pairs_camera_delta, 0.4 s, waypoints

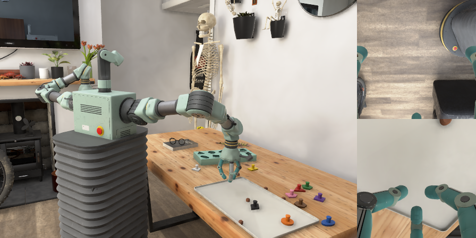R 237 272 1325, -1 98 21, -89 8 -45, 29, tips 0 -23 147, 19 11 146, -19 11 146. L -612 -82 1892, -2 98 21, 84 13 -53, 142, tips 0 82 147, 71 -41 147, -71 -41 147. Base. Camera 609, 2 -98 -21

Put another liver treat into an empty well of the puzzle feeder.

R: position x=+2 y=+33 z=-156 rotation rx=-0.2 ry=-1.1 rz=-0.1 grip=+1 thumb thumb_x=+0 thumb_y=+0 thumb_z=+0 index index_x=+0 index_y=+0 index_z=+0 middle middle_x=+0 middle_y=+0 middle_z=+0 | L: position x=+0 y=+0 z=+0 rotation rx=+0.1 ry=+0.0 rz=+0.0 | base forward=+0 left=+0 turn_left=+0.0
